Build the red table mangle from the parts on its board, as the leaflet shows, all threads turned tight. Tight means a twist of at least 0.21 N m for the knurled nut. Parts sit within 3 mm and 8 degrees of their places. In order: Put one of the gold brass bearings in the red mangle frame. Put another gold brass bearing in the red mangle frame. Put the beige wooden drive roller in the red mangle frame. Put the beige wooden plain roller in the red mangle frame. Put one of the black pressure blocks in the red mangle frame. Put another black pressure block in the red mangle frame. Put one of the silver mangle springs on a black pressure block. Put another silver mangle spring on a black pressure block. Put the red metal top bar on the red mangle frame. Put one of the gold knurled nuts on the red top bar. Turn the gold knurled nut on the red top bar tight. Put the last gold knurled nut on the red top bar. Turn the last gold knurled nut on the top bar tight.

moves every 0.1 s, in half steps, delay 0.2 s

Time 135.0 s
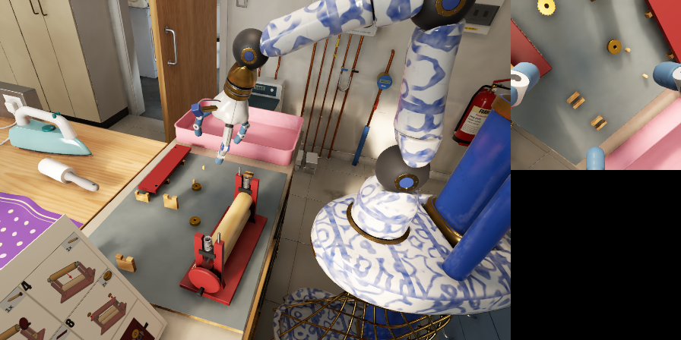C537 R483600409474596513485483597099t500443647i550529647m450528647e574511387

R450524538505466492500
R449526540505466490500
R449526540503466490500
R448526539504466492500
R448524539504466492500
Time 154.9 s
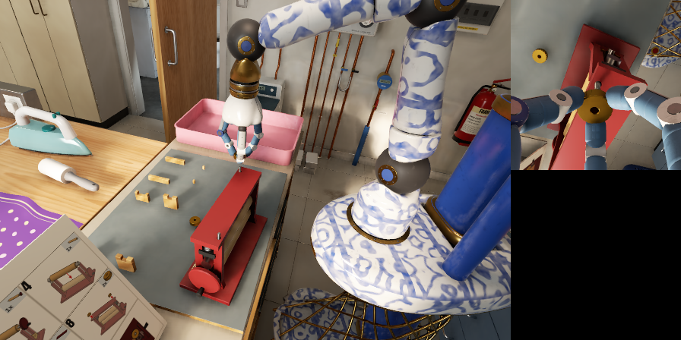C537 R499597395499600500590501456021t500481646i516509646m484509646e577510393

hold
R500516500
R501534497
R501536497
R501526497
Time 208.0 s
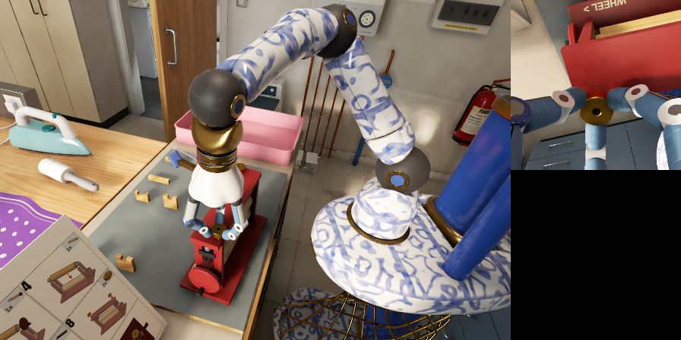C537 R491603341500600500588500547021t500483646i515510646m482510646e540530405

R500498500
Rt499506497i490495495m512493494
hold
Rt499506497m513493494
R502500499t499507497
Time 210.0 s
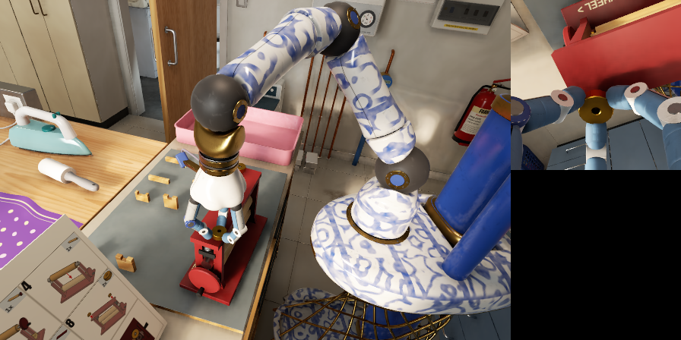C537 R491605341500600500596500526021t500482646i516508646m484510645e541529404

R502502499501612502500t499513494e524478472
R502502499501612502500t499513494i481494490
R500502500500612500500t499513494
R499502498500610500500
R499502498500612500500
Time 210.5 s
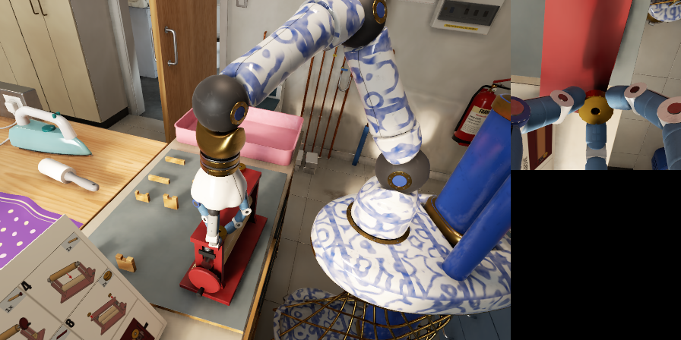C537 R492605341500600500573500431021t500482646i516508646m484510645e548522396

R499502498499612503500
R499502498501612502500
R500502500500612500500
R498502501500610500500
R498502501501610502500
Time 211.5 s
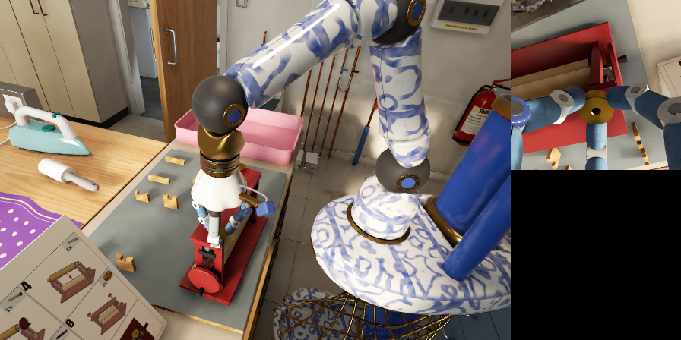C537 R492605341500600501405500468021t500482646i516509646m484510645e556516383

R499502503500612500500
R499502503502610499500
R499502503501610502500
R500502504501612502500
R501502504500612500500
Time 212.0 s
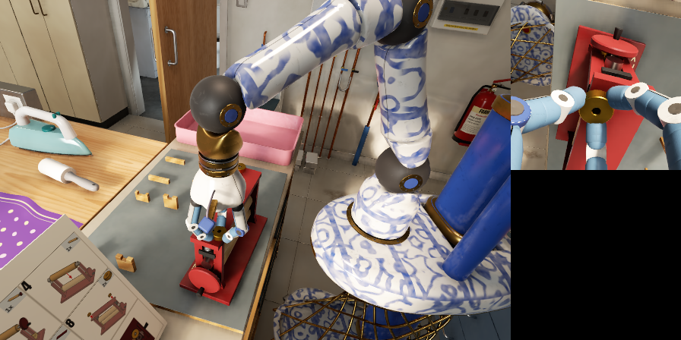C537 R491605341501600500423500564021t500482646i516509646m484510645e558516380

R501502504500612500500
R501502504501612502500
R503502503502612499500
R503502501502604499500t499513494i481495491m518488489
R503502501500566500500
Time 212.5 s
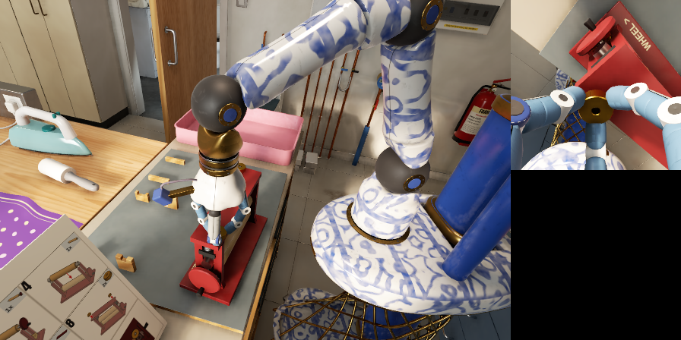C537 R491605341500600500516500599021t500482646i516509646m484510645e560515377

R503502501500524500500
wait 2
Rt500507497i490497496m509494495
Rt500499500i500499500m501500500
Ri501500500m499500500
Rt500499500i501501500m499501500
Rt500499500i501502500m498501500
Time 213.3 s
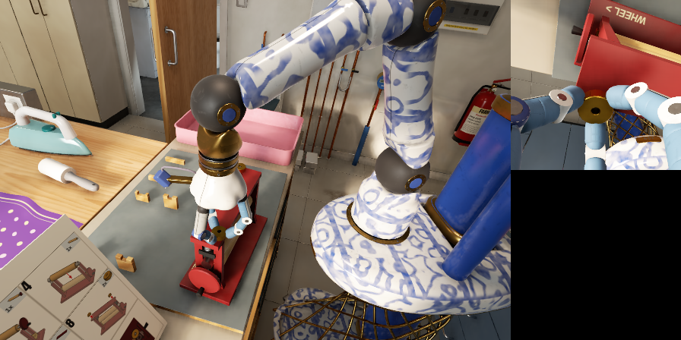C537 R491605341500600500553500585023t500481646i517509646m482510646e560515375

Rt500498500i502502500m498501500
Rt500491500i508506500m493504501
Rt500489500i508505500
Rt500493500
hold
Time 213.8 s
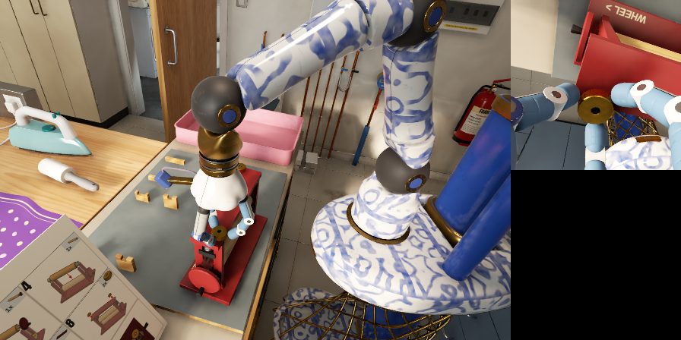C537 R492606341500600500553500585035t500474646i522513646m478512646e560515375

R500500500500474500500m499501500
R500500500500426500500t500501500m499501500
R500498500500394500500
R500498500499384498500e493502515
R500500500499382498500
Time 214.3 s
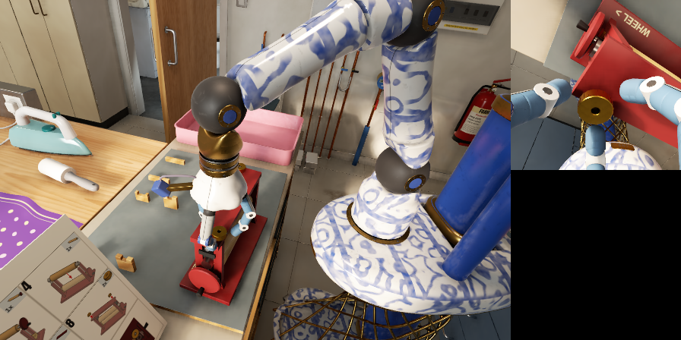C537 R492606341500600500519500598044t500470646i526515646m474515646e560515376

R501500502500382500500
R500500500500382500500
R500500500499382498500
R500500500499382498500
R500498500499380498500e490502519
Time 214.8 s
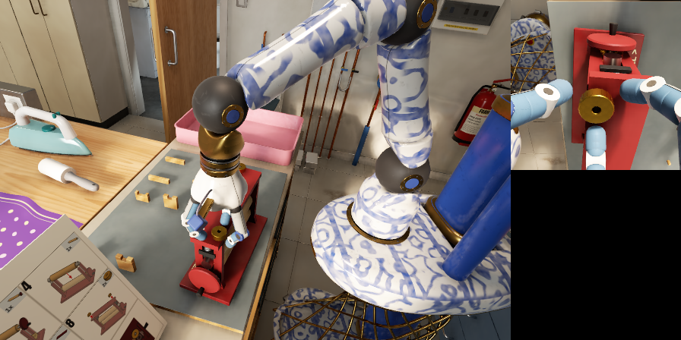C537 R492605341500600500421500562044t500470646i526515646m474515647e559516379

R500498500500382500500
R499500503500382500500
R500500500499382498500
R500500500501382497500
R500500500499382498500e487508522
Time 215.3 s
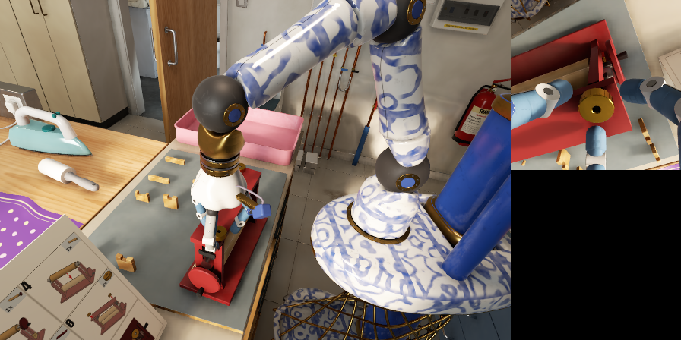C537 R492605341499600500410500456044t500470646i526515646m474515647e557516383

R500500500500380500500
R500500500500382500500
R502498499499382498500
R500500500499382498500e479512529
R500500500500382500500
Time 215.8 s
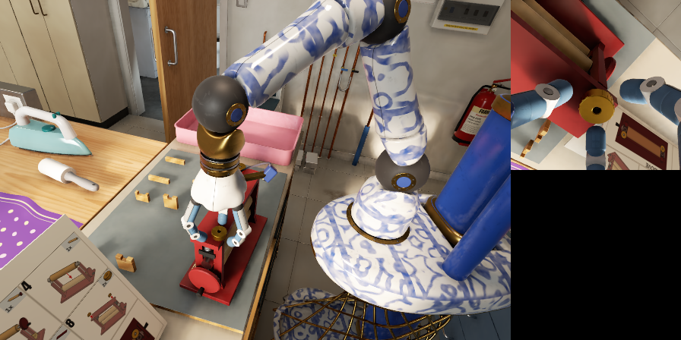C537 R492605341500600500499500400044t500470646i526515646m474515647e554518388

R500500500500382500500
R500500500502382499500
R500500500501382497500e470526535
R500500500499382498500
R500498500499382498500
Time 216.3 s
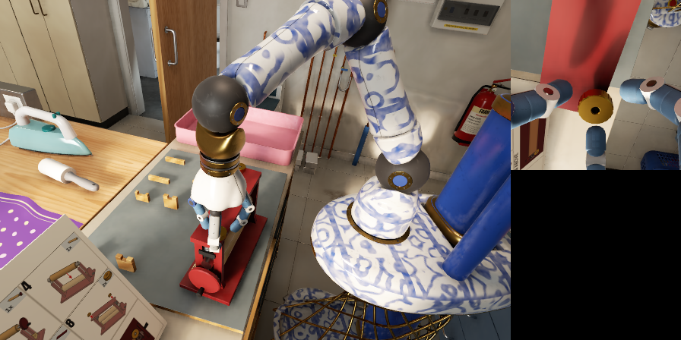C537 R492605341500600500589500455044t500470646i526515646m474515647e548521396

R500498500500382500500
R500500500500408500500
R500500500499456498500
R500500500500488500500
hold
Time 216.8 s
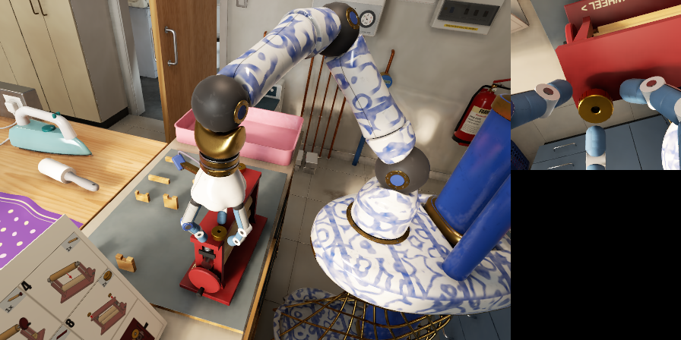C537 R492605341500600500588500547044t500470646i526515646m474515647e541529405

hold
Rt500504500i496498500m504498500
hold
Rt500504500m504498500
Rt500504500i496498500m504498500
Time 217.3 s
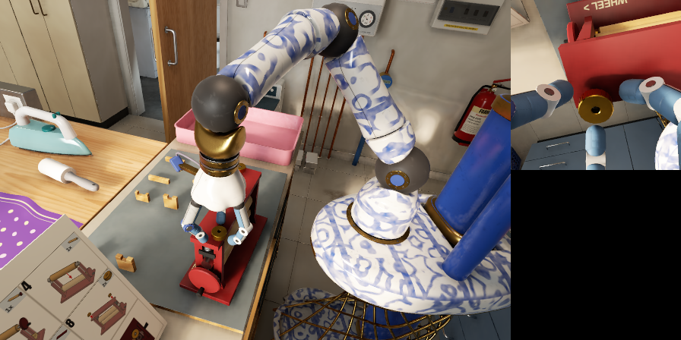C537 R491605341500600500587500549041t500472646i525514646m476514647e540529405

Rt500504500i496498500m504498500
Rt500504500i496498500m504497500
Rt500504500i496498500m504497500
Rt500504500i496498500m504497500
Rt500504500i496497500m501500500
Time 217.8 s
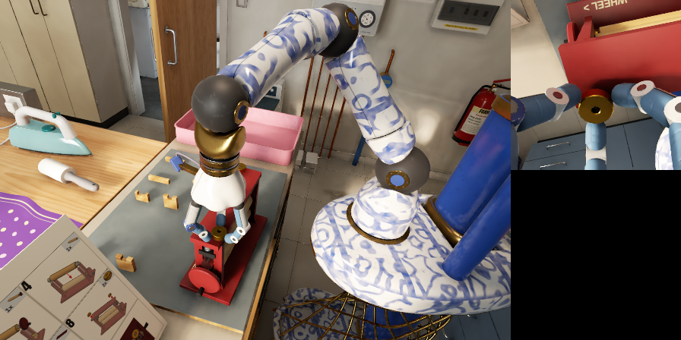C537 R491605341500600500587500549028t500478646i519512646m481511647e540529405

Rt500499500i496497500
Rt500503499i497498499m505497498
Rt500509496i491494495m513492494
Rt500512495i488493493m516491492
R500500500i488493493
R500500500500526500500
R500502500500568500500m514492493
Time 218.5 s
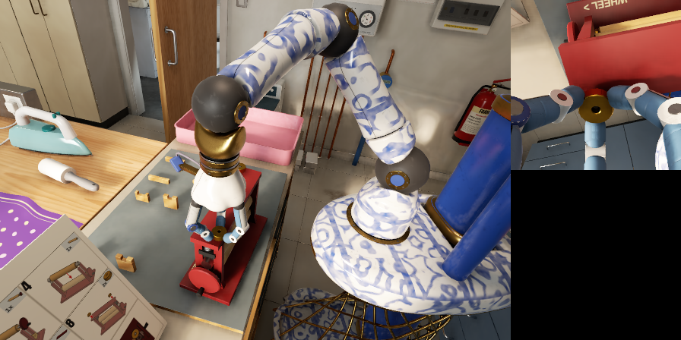C537 R492605341500600500587500549022t500481646i516510646m483509647e540529405

R500502500500598500500i487493493m514491492
R501500502500610500500e524476474
R501500502501612502500t500512494i484492491m515490491
R501500502501610502500t500514493i483491490m517490490
R501500502500610500500i482490490m518489490
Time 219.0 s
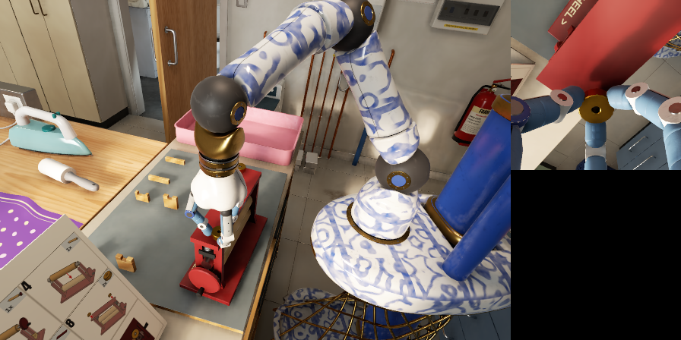C537 R491605341500600500597500476021t500481646i516509646m484509646e545525400

R501500502500610500500
R500500500501610502500
R502500499501610502500
R503500501500610500500
R501500502500610500500
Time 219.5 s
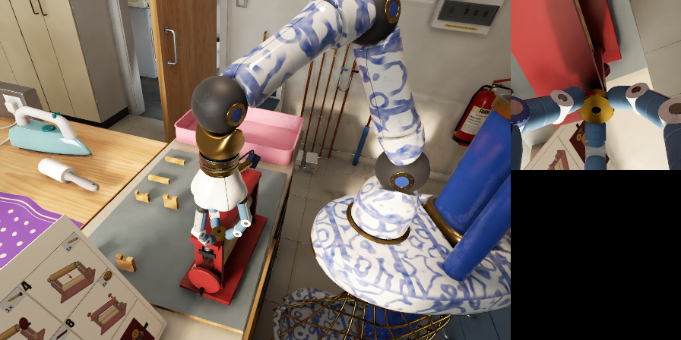C537 R491605341500600500529500404021t500482646i516509646m484509646e551519392

R500500500501610502500
R500500500501610502500e510496486
R500500500500610500500
R500500500500610500500
R500500500501610502500
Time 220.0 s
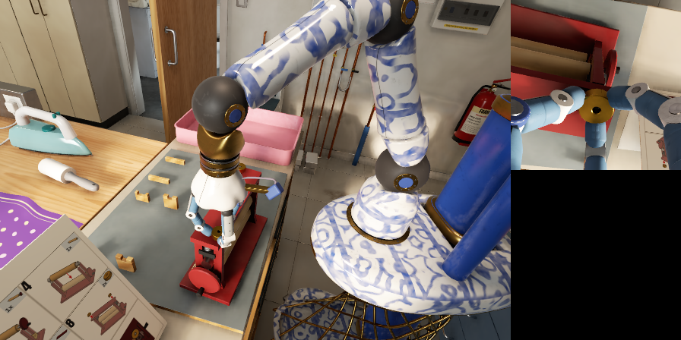C537 R492605341500600500433500426021t500482646i516509646m484509646e555517386

R500500500501610502500
R500500500500610500500
R500500500500610500500
R500500500501610502500
R500500500501610502500
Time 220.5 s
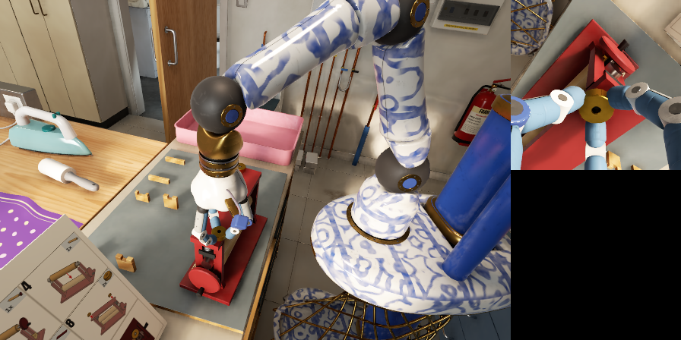C537 R492606341500600500402500520021t500482646i516509646m484509646e557516381

R500500500501610502500
R500500500500610500500
R500500500500610500500
R500500500501610502500
R501500502501610502500
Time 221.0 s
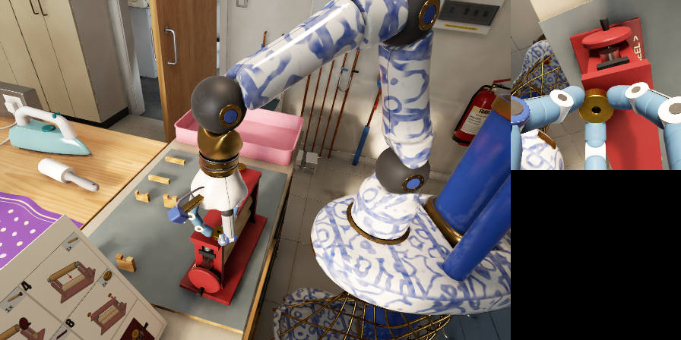C537 R492606341501600500467500594021t500482646i516509646m484509646e559516378

R501500502500610500500e501498497
R500500500500584500500
R501500502500542500500
Rt500512495i484493492m515492492
Rt500511495i486494493m513493493
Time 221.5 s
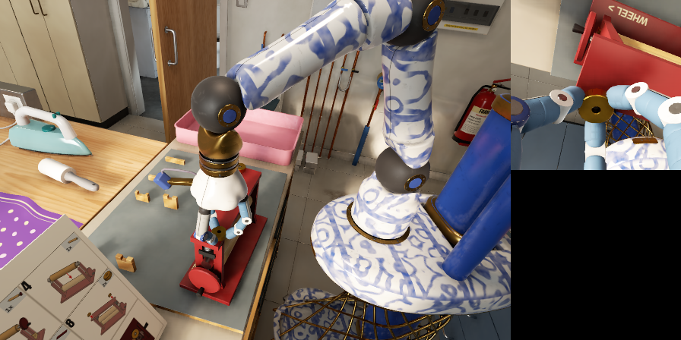C537 R492606341500600500552500585021t500481646i516509646m484509646e560515376

Rt500512494i484493492m515492492
Rt500507497i492496496m508496496
Rt500501500i500499500m501500500
Rt500499500i501500500m499500500
R500500500t500499500i501501500m499501500
Rt500498500i501501500m499501500
Rt500498500i502502500m498501500
Rt500491500i508505500m491505500
Rt500492500m492505500
Rm494504500
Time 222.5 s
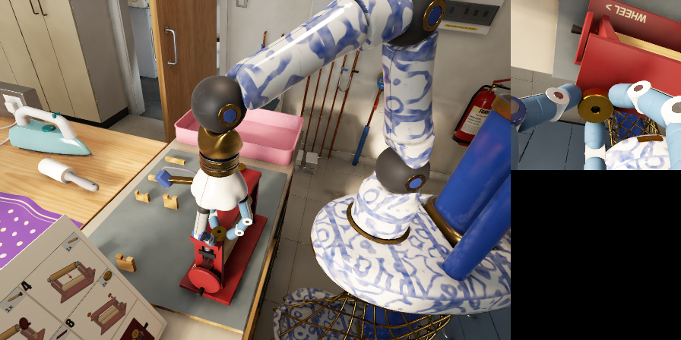C537 R492606341500600500554500584027t500478647i519510646m481510647e560515376

hold
R500498500500474500500
R500498500500426500500
R498500501500392500500
R500500500500382500500
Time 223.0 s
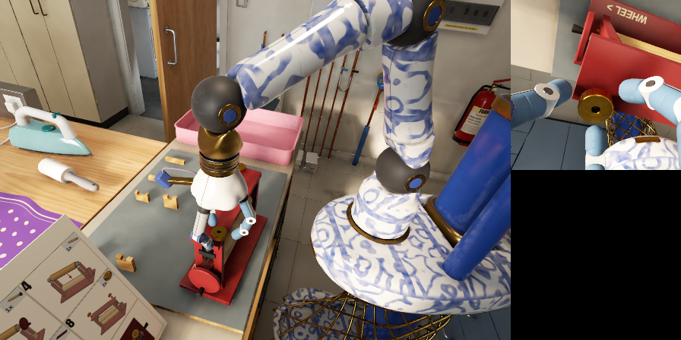C537 R492606341500600500547500588044t500470647i526515646m474515647e560515376

R500500500500382500500
R501500502500382500500
R501500502499382498500
R500500500499380498500e489504517
R500500500500380500500
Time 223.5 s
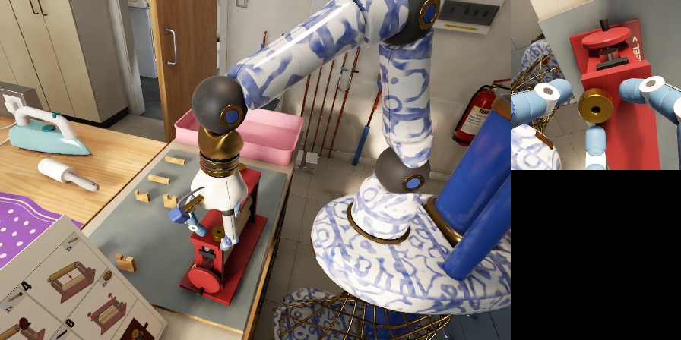C537 R492606341500600500446500584044t500470647i526515646m474515647e559515378

R500500500500382500500
R500498500501382497500
R500500500501382497500
R500500500499382498500
R500500500500382500500e489506523
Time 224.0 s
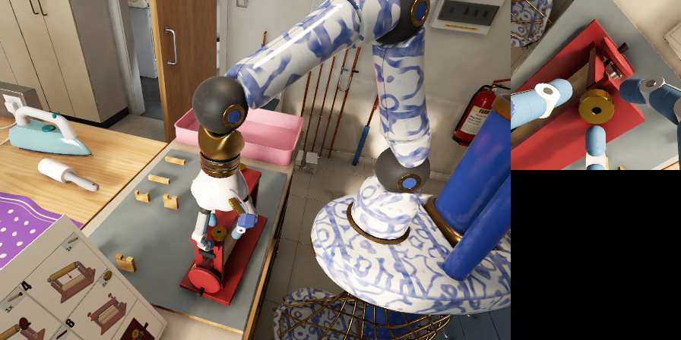C537 R492605341500600500401500488044t500470647i526515646m474515647e557516382

R500500500500380500500
R498500501499380498500
R500500500499382498500
R500500500499382498500
R502500499499380498500
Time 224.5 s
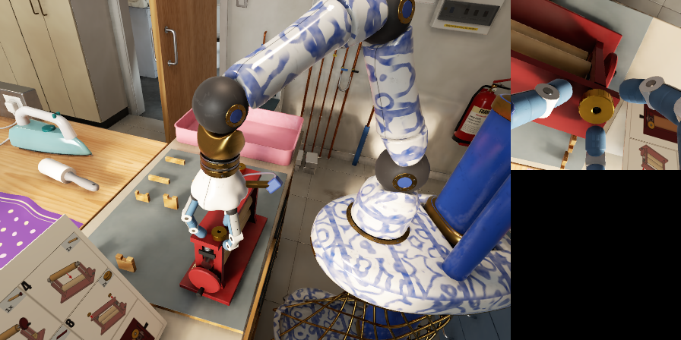C537 R491606341500600500467500406044t500470647i526515646m474515647e554518387

R500498500500382500500e480514531
R500500500500382500500
R501500502500382500500
R500500500499382498500
R500500500501382497500
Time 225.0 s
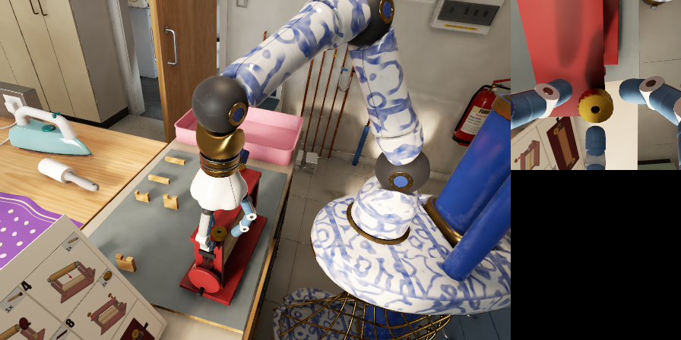C537 R492605341500600500570500429044t500470647i526515646m474515647e549521395

R500500500500382500500
R500500500500382500500
R500498500500408500500
R499500498499454498500
R500500500
